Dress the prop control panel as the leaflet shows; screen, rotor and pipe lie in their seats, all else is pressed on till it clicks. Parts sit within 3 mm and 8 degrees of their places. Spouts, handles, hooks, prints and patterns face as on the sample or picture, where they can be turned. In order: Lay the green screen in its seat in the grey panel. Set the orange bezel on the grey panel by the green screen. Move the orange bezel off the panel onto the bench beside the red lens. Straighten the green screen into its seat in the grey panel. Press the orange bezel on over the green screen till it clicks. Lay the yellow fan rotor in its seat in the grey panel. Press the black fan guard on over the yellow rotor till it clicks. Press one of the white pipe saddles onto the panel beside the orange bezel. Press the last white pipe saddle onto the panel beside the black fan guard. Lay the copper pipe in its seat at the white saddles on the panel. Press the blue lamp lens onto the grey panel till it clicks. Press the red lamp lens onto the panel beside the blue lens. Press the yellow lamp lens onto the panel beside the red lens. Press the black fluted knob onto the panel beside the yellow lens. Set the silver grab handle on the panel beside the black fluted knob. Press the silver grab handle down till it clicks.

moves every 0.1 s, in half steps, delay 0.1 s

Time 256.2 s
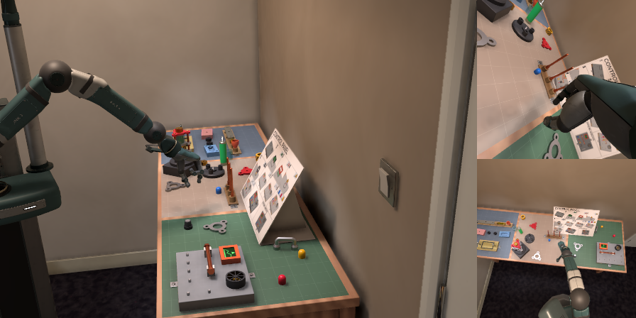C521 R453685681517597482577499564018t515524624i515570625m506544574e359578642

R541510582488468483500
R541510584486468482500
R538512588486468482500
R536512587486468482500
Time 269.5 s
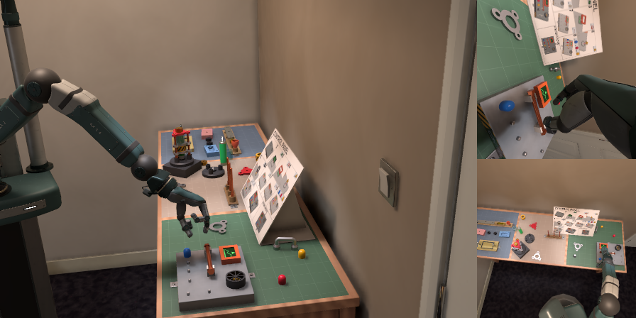C521 R463682585520587454592500540018t515524624i516570625m506544574e362577607

B547501524
R502502499 B557501528
B562502531
B565502534
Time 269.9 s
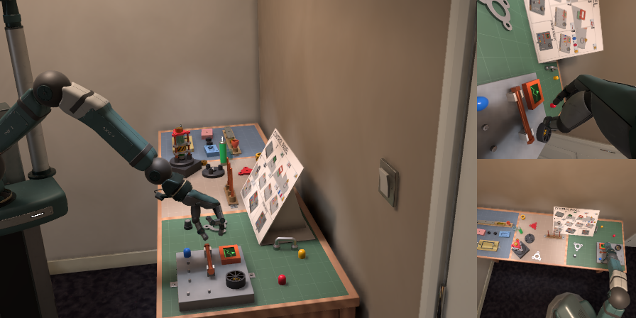C521 R476682580523587456589500546018t515524624i516570625m506544574e372577596

B563502532
R500500502 B558501528
B549501526
B539501521
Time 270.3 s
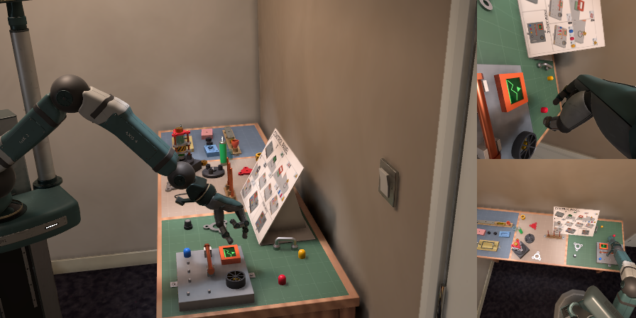C521 R493683575527587458584500554018t515524624i516570625m506544574e388577581

R498498501 B525501514
R498498500 B511500505
hold
hold
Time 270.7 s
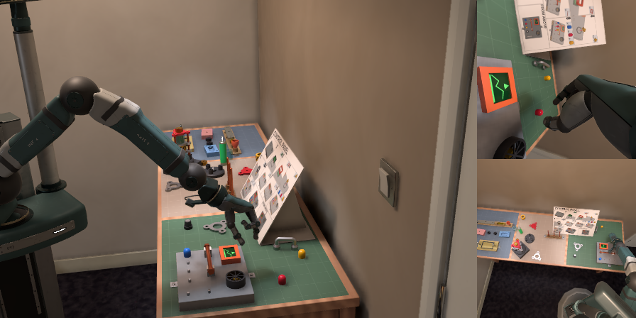C521 R499683574528587459582500557018t515524624i516570625m506544574e396577575

hold
hold
hold
hold
